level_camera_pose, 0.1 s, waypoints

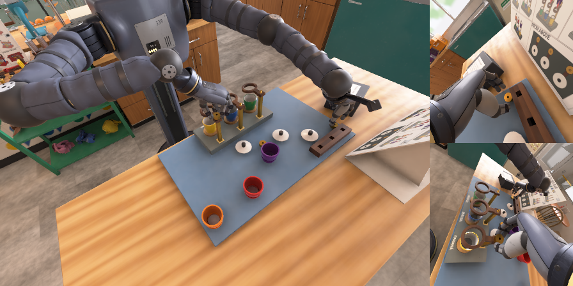R -38 422 455, -1 100 0, 97 1 24, 18, tips 14 30 124, 24 62 125, 6 63 125, -10 42 56, -22 42 51. L 383 537 503, 0 100 0, -79 0 -61, 36, tips 15 -21 124, 24 -72 125, 6 -72 126, -10 -40 66, -21 -39 60. Base. Camera 589, -8 78 62, 99 10 0
R490606364499600500597501524018t500500500i500500500m500500500r500500500l500500500 L596634376500600500421500439036t500500500i500500500m500500500r500500500l500500500 B500500500

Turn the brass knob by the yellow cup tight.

R491606364499600500588501453004t502513497i499496499m500492497r499500500 L596634376500600500421500439035t500500499
